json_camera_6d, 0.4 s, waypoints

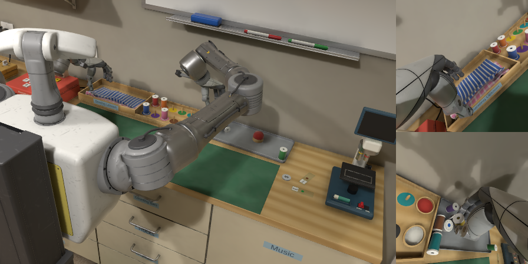R 64 -96 1475, 10 92 37, 70 -33 63, 22, tips 16 32 134, 25 70 135, 7 70 135, -11 66 131. L -416 -207 1557, 1 76 65, -61 52 -60, 77, tips 11 -4 134, 25 -97 135, 6 -98 135, -12 -98 131. Base. Camera 851, 7 -82 -56
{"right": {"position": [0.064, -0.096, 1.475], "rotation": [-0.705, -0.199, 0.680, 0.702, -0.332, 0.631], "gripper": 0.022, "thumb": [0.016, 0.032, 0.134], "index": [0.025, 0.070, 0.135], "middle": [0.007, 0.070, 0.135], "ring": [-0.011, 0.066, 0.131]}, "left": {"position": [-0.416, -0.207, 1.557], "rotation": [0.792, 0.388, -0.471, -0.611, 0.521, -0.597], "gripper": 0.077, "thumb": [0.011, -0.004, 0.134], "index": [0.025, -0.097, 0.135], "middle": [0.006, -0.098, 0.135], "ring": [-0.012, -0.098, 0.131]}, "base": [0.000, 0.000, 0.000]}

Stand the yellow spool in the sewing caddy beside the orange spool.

{"right": {"position": [0.031, -0.109, 1.488], "rotation": [-0.746, -0.381, 0.546, 0.662, -0.342, 0.666], "gripper": 0.006, "thumb": [0.017, 0.042, 0.131], "index": [0.025, 0.064, 0.133], "middle": [0.007, 0.067, 0.134], "ring": [-0.011, 0.066, 0.132]}, "left": {"position": [-0.415, -0.207, 1.556], "rotation": [0.792, 0.389, -0.471, -0.611, 0.521, -0.596], "gripper": 0.077, "thumb": [0.011, -0.005, 0.133], "index": [0.025, -0.097, 0.135], "middle": [0.006, -0.098, 0.135], "ring": [-0.011, -0.098, 0.131]}, "base": [0.000, 0.000, 0.000]}
